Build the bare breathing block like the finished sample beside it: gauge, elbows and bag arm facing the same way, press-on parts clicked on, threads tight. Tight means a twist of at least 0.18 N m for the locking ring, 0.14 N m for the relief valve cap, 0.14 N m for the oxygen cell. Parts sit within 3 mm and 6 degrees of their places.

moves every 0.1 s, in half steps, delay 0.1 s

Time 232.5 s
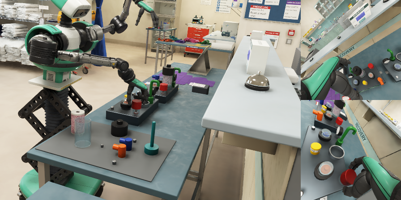C519 R494614576499600499576501565059t515510624i523583626m506584625r490540566l479539560e402552525 L496528688501600500402501521096t515512623i521394624m504394625r487393622l472396602e449537753

R500500500500404500500
R500500500501398499500
R500500500501394499500
R501498501500392500500
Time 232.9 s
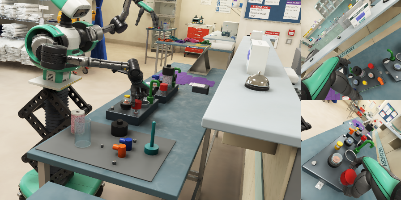C519 R494614576500600500515500599059t515510624i523583626m506584625r490540566l479539560e414557531 L497528688501600500402501521096t515512623i521394624m504394625r487393622l472396602e449537753

R501500501500392500500t500505500i500496500m500496500
R501500501499392501500t500510500i500491500m500490500e586500574
R500500500497394500500t501504500i500499500m500499500
R500498500497394500500t501500500i500499500m500499500
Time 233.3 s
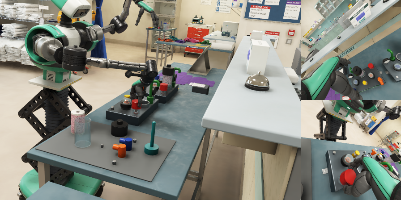C519 R494614577500600501442500582046t515516624i523577626m506577625r490540566l479539560e431558545 L497528688501600500402501521096t515512623i521394624m504394625r487393622l472396602e449537753

R500500500497406500500t500498500i500496500m500496500
R500498500497444500500t500504500i500496500m500496500l500500499e531492540
R501498499497494500500t499500500i500499500m500499500
R500500497497550500500t500505500i500497500m500497500
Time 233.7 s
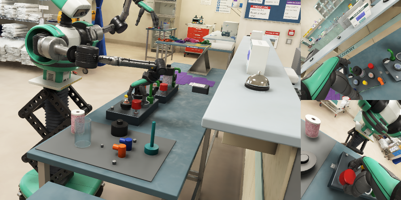C519 R494614577500600500415499552045t515515624i524576626m506576625r490540566l479539559e437557553 L497528688501600500402501521096t515512623i521394624m504394625r487393622l472396602e449537753

R497502497497588500500t500506499i500495499m500496499r500500499e452502440
R497500497500604500500t501514498i499491498m500492498r500500497l500500498
R499498499501606499500t502520496i499489498m500491497l501500497
R499498499501608499500r500500497e418496427
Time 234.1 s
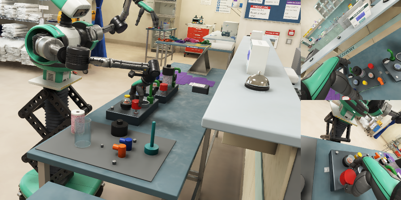C519 R494615577500600499466500594041t513518624i524574625m506573625r490540564l479539557e426558540 L497528688501600500402501521096t515512623i521394624m504394625r487393622l472396602e449537753

R499498499500608500500t504520496i499489498m500490497r500500497l501501497
R499498499500608500500r500500497
R497498500501606499500r500500497l500500498e418484454
R497498500501602499500r500500497l500500498
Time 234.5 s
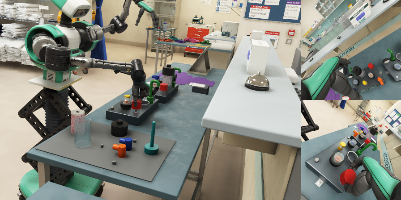C519 R494615576499600499540501592040t514518624i524574625m506573625r490540560l479540554e409556528 L497528688501600500402501521096t515512623i521394624m504394625r487393622l472396602e449537753

R497498500501596499500
R496498502500590497500
R496498502500584497500i498488498r500501498l500501498
R496498502500584500500e493484499
